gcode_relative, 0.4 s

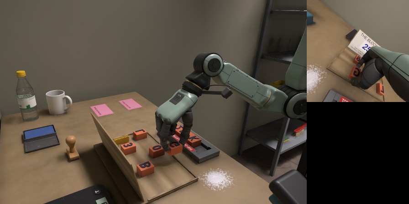R 572 89 77, 1 0 -100, 91 41 1, 24, tips 20 25 148, 21 83 150, 8 52 85, -14 49 75. Camera 700 665 464, -10 -92 -39, -99 10 1

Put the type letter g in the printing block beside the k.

G91 G1 X-78.0 Y-36.8 Z0.0 A0.0 B0.0 C0.0 S9.1
M100 (middle) 0.1 0.0 -4.8
M100 (ring) 0.0 1.1 -4.9
